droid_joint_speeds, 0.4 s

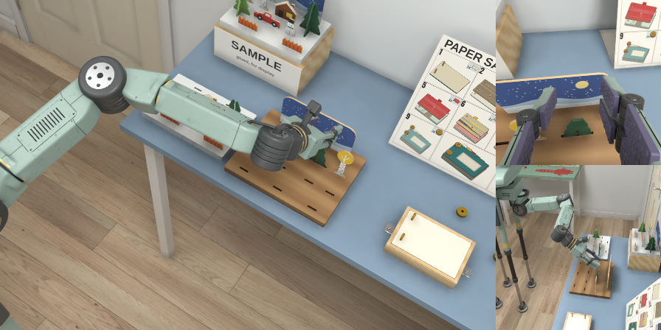R joints 12 107 94 80 128 81 -85, 784 -506 146, 82 -16 -56, -19 -98 1, 47. Torso joints 573. Base. Camera -33 -696 1201, 51 23 -83, 48 -88 5

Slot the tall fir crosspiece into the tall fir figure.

[0.14, -0.09, 0.10, -0.13, 0.06, 0.13, -0.17, 0.61, 0.000, 0.000, 0.000, 0.000]
